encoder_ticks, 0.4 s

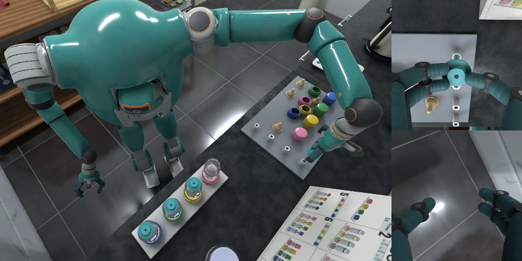R joints -18 24 -21 92 149 45 -36, 148 -386 465, 35 -37 -86, -15 -93 34, 61, tips 0 -39 145, 12 39 146, -12 39 146. L joints 84 88 -72 84 -81 80 -56, 507 468 904, 1 0 -100, 31 -95 1, 19, tips 0 19 128, 12 -17 130, -12 -16 130. Torso joints 439. Base. Camera 598 -35 1536, -46 23 -86, 41 91 3
1842,2324,1809,3096,3740,2556,1634,61,0,-39,145,12,39,146,-12,39,146,3009,3050,1233,3005,1125,2964,1406,19,0,19,128,12,-17,130,-12,-16,130,439,0,0,2048

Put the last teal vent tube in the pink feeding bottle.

1842,2324,1809,3096,3740,2556,1634,61,0,-39,145,12,39,146,-12,39,146,3041,3063,1252,3004,1134,3015,1405,3,0,14,127,12,-12,129,-12,-12,129,439,0,0,2048
